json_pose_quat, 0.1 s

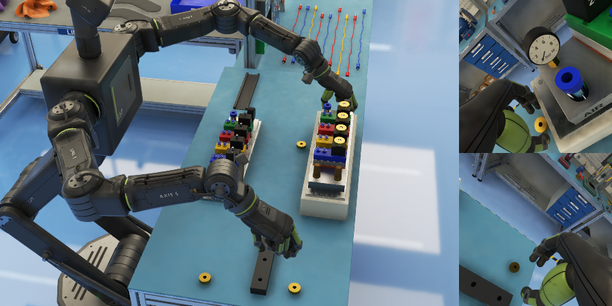R 598 -454 133, 1 0 -100, 100 -1 1, 41, tips 15 19 124, 24 74 125, 6 75 125, -10 40 66, -22 39 59. L 690 217 39, 0 1 -100, -100 4 0, 40, tips 15 -19 124, 24 -74 125, 6 -74 125, -10 -41 66, -21 -39 59. Base. Camera 722 -1368 1122, -18 77 -62, 98 21 -3
{"right": {"position": [0.598, -0.454, 0.133], "rotation": [0.001, 0.709, 0.705, 0.003], "gripper": 0.041, "thumb": [0.015, 0.019, 0.124], "index": [0.024, 0.074, 0.125], "middle": [0.006, 0.075, 0.125], "ring": [-0.010, 0.040, 0.066], "little": [-0.022, 0.039, 0.059]}, "left": {"position": [0.690, 0.217, 0.039], "rotation": [0.004, -0.693, 0.721, 0.007], "gripper": 0.040, "thumb": [0.015, -0.019, 0.124], "index": [0.024, -0.074, 0.125], "middle": [0.006, -0.074, 0.125], "ring": [-0.010, -0.041, 0.066], "little": [-0.021, -0.039, 0.059]}, "base": [0.000, 0.000, 0.000]}

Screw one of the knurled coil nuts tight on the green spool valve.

{"right": {"position": [0.598, -0.453, 0.133], "middle": [0.006, 0.074, 0.125], "little": [-0.021, 0.039, 0.059]}, "left": {"position": [0.692, 0.221, 0.035], "rotation": [0.004, -0.693, 0.721, 0.005]}}
